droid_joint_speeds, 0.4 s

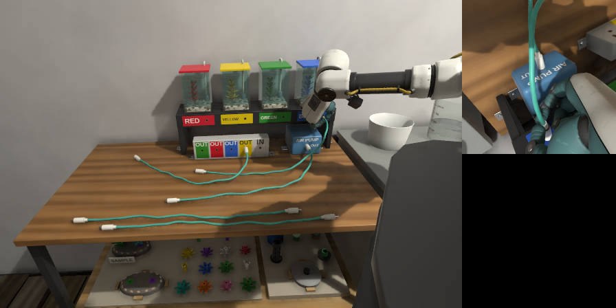R joints -10 54 94 25 -70 -48, 339 -628 119, -13 -83 -54, 60 37 -71, 0, tips 19 37 104, 20 53 106, 7 44 66, -10 42 58, -22 42 52. Torso joints 434. Base. Camera 159 252 466, 46 -75 -48, -86 -51 -4

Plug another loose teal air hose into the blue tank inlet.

[-0.17, 0.05, 0.22, -0.03, -0.05, 0.19, 0.89, -0.003, -0.015, 0.003, -0.002, 0.020, 0.003, -0.001, 0.000, 0.008, 0.000, 0.000, 0.006, 0.000, -0.003, 0.009, 0.000, 0.001, -0.002, 0.002]
